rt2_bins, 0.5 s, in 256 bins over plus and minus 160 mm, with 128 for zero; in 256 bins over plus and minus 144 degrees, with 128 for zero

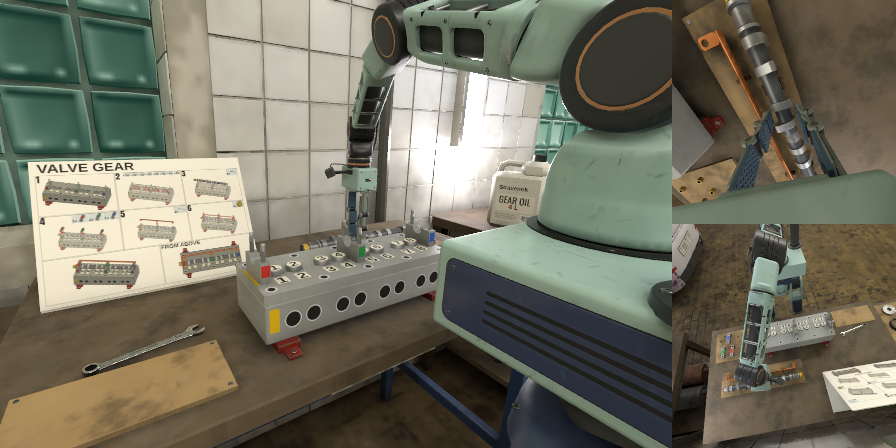R 663 -158 883, 0 0 -100, 100 -10 0, 40. Base. Camera -89 393 1159, 81 -52 -27, -53 -85 2

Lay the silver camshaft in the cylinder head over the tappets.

0 128 128 115 128 128 129 191 128 128 128
